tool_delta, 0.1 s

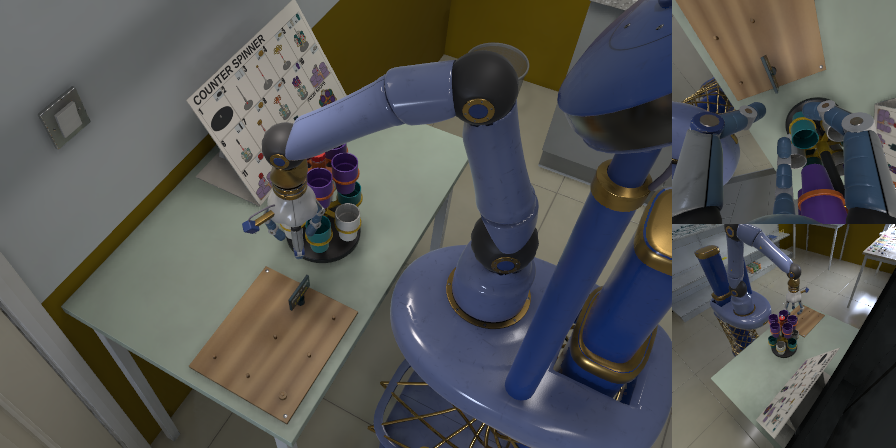R -99 974 714, 0 100 0, -17 0 99, 47, tips 0 -31 147, 27 16 146, -27 16 147. Base. Camera 1156, -2 79 61, 100 2 0

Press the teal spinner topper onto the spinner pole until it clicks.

R505487532500501462499t500500500i501501500m501500500 B500500500
